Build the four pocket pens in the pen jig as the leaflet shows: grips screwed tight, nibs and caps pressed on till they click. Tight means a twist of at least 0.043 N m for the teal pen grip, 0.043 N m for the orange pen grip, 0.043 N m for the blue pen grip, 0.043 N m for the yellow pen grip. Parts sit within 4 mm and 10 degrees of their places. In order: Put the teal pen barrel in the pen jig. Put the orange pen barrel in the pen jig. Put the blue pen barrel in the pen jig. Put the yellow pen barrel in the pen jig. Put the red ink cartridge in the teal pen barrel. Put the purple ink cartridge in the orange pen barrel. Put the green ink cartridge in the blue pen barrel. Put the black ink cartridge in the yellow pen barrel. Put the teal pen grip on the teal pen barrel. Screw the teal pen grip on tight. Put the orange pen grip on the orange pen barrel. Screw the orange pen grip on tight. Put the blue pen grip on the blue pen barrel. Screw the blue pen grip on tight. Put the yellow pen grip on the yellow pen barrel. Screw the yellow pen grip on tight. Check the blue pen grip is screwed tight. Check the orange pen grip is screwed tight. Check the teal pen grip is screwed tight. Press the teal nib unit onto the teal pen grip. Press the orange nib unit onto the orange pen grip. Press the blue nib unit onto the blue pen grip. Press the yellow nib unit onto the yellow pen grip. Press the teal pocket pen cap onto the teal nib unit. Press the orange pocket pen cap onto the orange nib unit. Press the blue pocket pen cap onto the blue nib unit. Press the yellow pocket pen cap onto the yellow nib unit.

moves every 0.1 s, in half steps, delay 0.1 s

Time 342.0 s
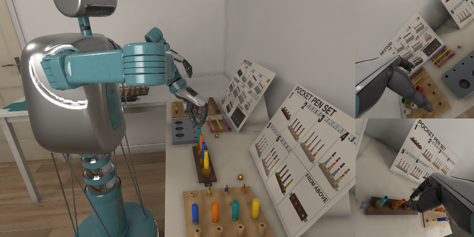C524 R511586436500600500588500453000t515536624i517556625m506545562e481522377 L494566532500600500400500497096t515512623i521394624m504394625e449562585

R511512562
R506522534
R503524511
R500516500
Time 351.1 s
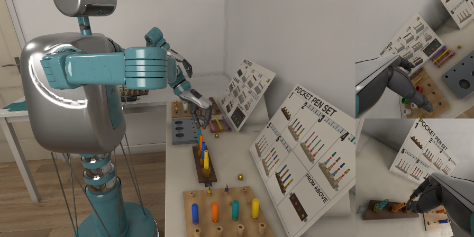C524 R513589431500600499588499453000t515536624i516555625m507545562e479524373 L494566532500600500400500497096t515512623i521394624m504394625e448562585

hold
hold
hold
R500502500
R502506501
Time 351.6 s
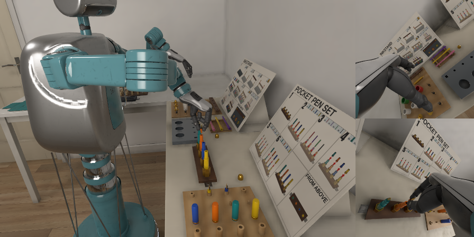C524 R513590431500600500588500453000t515536624i516555625m507545562e479525372 L494566532500600500400500497096t515512623i521394624m504394625e448562585

R500508500
R500506500
R500504500
R500504500
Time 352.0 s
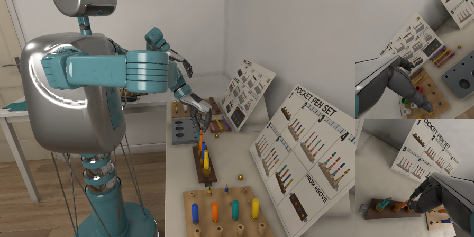C524 R513592431500600500588500453000t515536624i516555625m507545562e479526373 L494566532500600500400500497096t515512623i521394624m504394625e448562585

R500504500
R500506500
R500506500
R500506500
